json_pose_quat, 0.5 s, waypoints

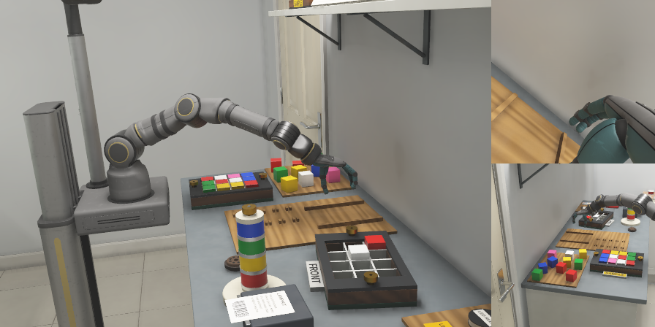R 660 -293 1012, 21 -3 -98, 96 -18 21, 62, tips 13 2 105, 18 76 106, 3 77 105. Base. Camera 228 -1587 1493, 13 95 -28, 99 -15 -7
{"arm": {"position": [0.660, -0.293, 1.012], "rotation": [0.078, 0.765, 0.635, 0.071], "gripper": 0.062, "thumb": [0.013, 0.002, 0.105], "index": [0.018, 0.076, 0.106], "middle": [0.003, 0.077, 0.105]}, "base": [0.000, 0.000, 0.000]}

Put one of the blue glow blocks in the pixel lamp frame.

{"arm": {"position": [0.660, -0.293, 1.011], "rotation": [0.083, 0.765, 0.635, 0.072], "thumb": [0.012, 0.002, 0.105]}, "base": [0.000, 0.047, 0.000]}
